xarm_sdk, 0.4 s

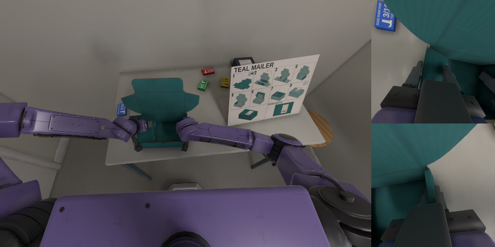R 457 -21 28, 53 0 -85, 1 -100 0, 14. L 452 187 64, 55 -10 -83, 0 -99 13, 53. Base. Head -2 61. Camera 114 -3 676, 48 -2 -88, -4 -100 0
right.set_servo_cartesian([457.0, -21.1, 28.5, 179.9, -32.3, 0.4])
right.set_gripper_position(123)
left.set_servo_cartesian([452.4, 187.5, 63.8, 171.4, -32.8, 4.9])
left.set_gripper_position(477)
base.move(0.0, 0.0, 0.0)
head.move(-2.2, 61.3)

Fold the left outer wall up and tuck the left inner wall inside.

right.set_servo_cartesian([457.8, -20.7, 24.3, 180.2, -32.9, 0.1])
right.set_gripper_position(75)
left.set_servo_cartesian([455.8, 204.6, 34.2, 186.8, -32.6, -3.4])
left.set_gripper_position(273)
head.move(-2.0, 61.2)
